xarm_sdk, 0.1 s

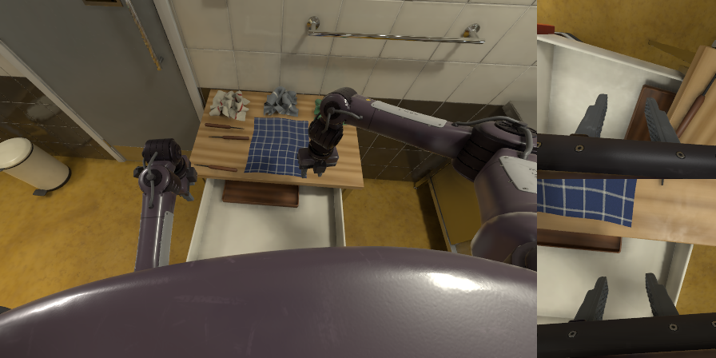R 470 -191 257, 0 0 -100, -1 -100 0, 45. L 451 211 256, 0 0 -100, 100 0 0, 45. Base. Camera 118 -7 903, 47 -5 -88, -11 -99 0
right.set_servo_cartesian([470.1, -191.0, 256.8, -179.7, -0.1, -0.3])
right.set_gripper_position(345)
left.set_servo_cartesian([451.0, 210.6, 256.4, 179.9, 0.2, 90.0])
left.set_gripper_position(347)
base.move(0.0, 0.0, 0.0)

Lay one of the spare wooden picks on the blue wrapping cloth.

right.set_servo_cartesian([470.0, -191.6, 256.8, -179.7, -0.2, -0.3])
left.set_servo_cartesian([449.9, 210.1, 255.9, 180.0, 0.1, 90.0])
base.move(40.3, 2.1, -2.6)
